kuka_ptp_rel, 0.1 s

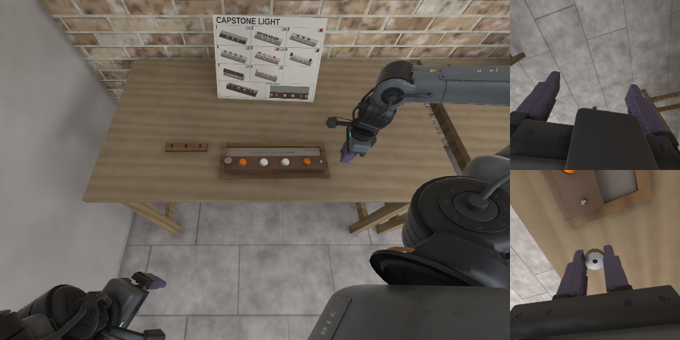R joints 66 115 -90 128 -67 -5 -107, 194 -528 940, 0 0 -100, 48 -88 0, 26. L joints 141 21 -132 134 -45 22 -155, 340 121 1077, 0 0 -100, 20 -98 0, 94. Torso joints 452. Base. Head -52 63. Camera 199 -50 1565, 28 -36 -89, -79 -62 0

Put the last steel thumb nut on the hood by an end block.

R: PTP_REL {A1 0.12, A2 -2.85, A3 1.62, A4 0.13, A5 -1.56, A6 -0.24, A7 -1.47}
R: GRIP(0.5)
L: PTP_REL {A1 0.20, A2 0.08, A3 0.09, A4 0.03, A5 -0.05, A6 0.24, A7 0.01}
SET_torso({t1 -1.4})
